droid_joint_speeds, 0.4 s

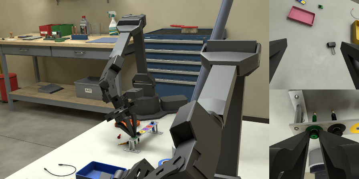R joints 59 8 119 38 54 -104, 162 -110 59, -37 34 -86, -65 -76 -1, 11. L joints -57 -23 135 56 82 85, 308 546 199, 64 -52 -57, -47 -85 24, 66. Camera 289 1048 551, -12 -95 -27, -99 14 -6

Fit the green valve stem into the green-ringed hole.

[-0.01, 0.00, 0.00, 0.00, 0.00, 0.00, 0.61, 0.00, 0.00, 0.00, 0.00, 0.00, 0.00, 0.00]
